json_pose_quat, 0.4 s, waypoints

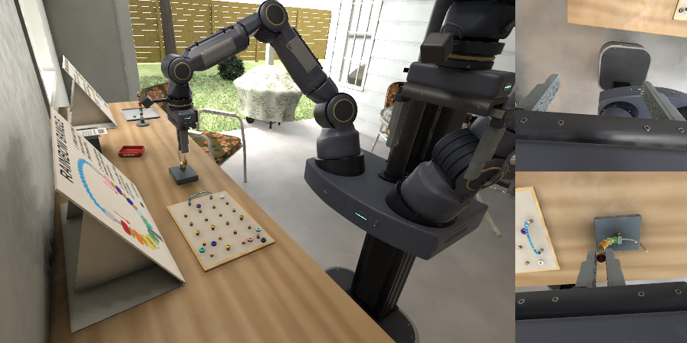R 524 -344 120, 0 0 -100, 0 -100 0, 12. L 341 243 306, 0 0 -100, 0 -100 0, 110. Base. Camera 766 430 466, -49 -74 -47, -85 53 5
{"right": {"position": [0.524, -0.344, 0.120], "rotation": [0.000, 1.000, -0.002, 0.000], "gripper": 0.012}, "left": {"position": [0.341, 0.243, 0.306], "rotation": [0.000, -1.000, 0.000, 0.001], "gripper": 0.110}, "base": [0.000, 0.000, 0.000]}

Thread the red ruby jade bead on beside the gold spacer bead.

{"right": {"position": [0.523, -0.346, 0.117], "rotation": [0.001, 1.000, -0.003, 0.000], "gripper": 0.000}, "left": {"rotation": [0.001, -1.000, 0.000, 0.000]}}
